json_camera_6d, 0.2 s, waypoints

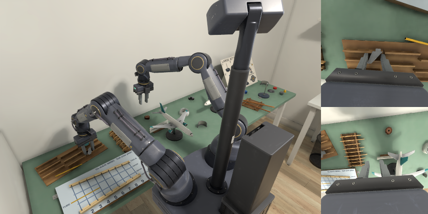R -103 -34 1227, -5 82 57, 81 -30 51, 30. L -408 247 1161, 1 85 53, -71 38 -59, 38. Base. Camera 848, -1 -85 -53
{"right": {"position": [-0.103, -0.034, 1.227], "rotation": [-0.586, -0.489, 0.646, 0.808, -0.299, 0.507], "gripper": 0.030}, "left": {"position": [-0.408, 0.247, 1.161], "rotation": [0.704, 0.368, -0.607, -0.710, 0.378, -0.594], "gripper": 0.038}, "base": [0.000, 0.000, 0.000]}

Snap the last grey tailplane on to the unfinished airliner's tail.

{"right": {"position": [-0.103, -0.034, 1.227], "rotation": [-0.586, -0.489, 0.646, 0.808, -0.298, 0.507], "gripper": 0.030}, "left": {"position": [-0.409, 0.247, 1.161], "rotation": [0.704, 0.368, -0.607, -0.710, 0.378, -0.594], "gripper": 0.016}, "base": [0.000, 0.000, 0.000]}
